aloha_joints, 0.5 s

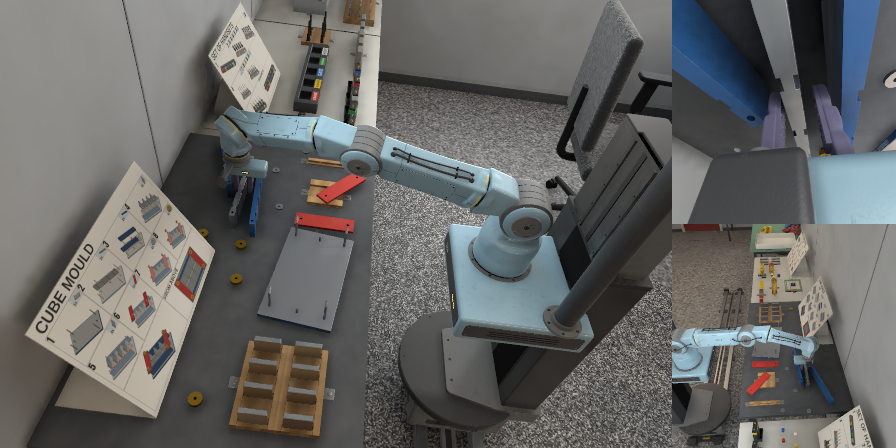R joints 6 75 -16 27 -13 95 48, 777 -113 40, 0 1 -100, -100 0 0, 26. Torso joints 473. Base. Camera 511 857 928, -1 -70 -71, -99 -8 10
[0.103, 1.303, -0.274, 0.473, -0.222, 1.656, 0.842, 0.36, 0.473, 0.000, 0.000, 0.000]

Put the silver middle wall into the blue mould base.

[0.099, 1.283, -0.269, 0.519, -0.211, 1.624, 0.851, 0.01, 0.473, 0.000, 0.000, 0.000]
